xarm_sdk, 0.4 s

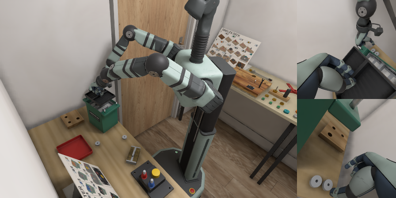R 584 -297 87, -1 0 -100, 99 13 -1, 36, tips 12 6 104, 12 72 106, 5 37 62, -8 34 55. L 546 -98 265, 0 0 -100, -61 80 0, 4, tips 13 -30 104, 20 -46 105, 6 -47 105, -9 -36 47. Base. Camera 522 793 974, -21 -73 -65, -97 23 6
right.set_servo_cartesian([584.0, -296.8, 87.0, -179.7, -0.1, 97.5])
right.set_gripper_position(374)
right.move_thumb(12.3, 6.3, 104.5)
right.move_index(12.4, 71.9, 105.6)
right.move_middle(5.5, 36.9, 62.0)
right.move_ring(-8.4, 33.5, 55.4)
left.set_servo_cartesian([546.1, -97.5, 264.8, 179.9, -0.3, -142.8])
left.set_gripper_position(39)
left.move_thumb(12.5, -30.4, 104.1)
left.move_index(19.6, -46.5, 105.5)
left.move_middle(5.7, -46.9, 105.3)
left.move_ring(-8.6, -36.0, 47.1)
base.move(0.0, 0.0, 0.0)

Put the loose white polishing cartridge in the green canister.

right.set_servo_cartesian([584.9, -309.9, 52.1, -180.0, -0.3, 93.3])
right.set_gripper_position(379)
right.move_thumb(12.5, 6.2, 104.5)
right.move_index(12.4, 71.8, 105.6)
right.move_middle(5.5, 37.1, 61.9)
right.move_ring(-8.4, 33.5, 55.5)
left.set_servo_cartesian([544.2, -124.3, 220.7, 179.8, -0.3, -143.6])
left.set_gripper_position(0)
left.move_thumb(13.7, -40.0, 100.4)
left.move_index(19.6, -41.5, 103.5)
left.move_middle(5.2, -42.2, 103.0)
left.move_ring(-8.6, -36.0, 47.0)
base.move(-0.1, 0.0, 0.0)
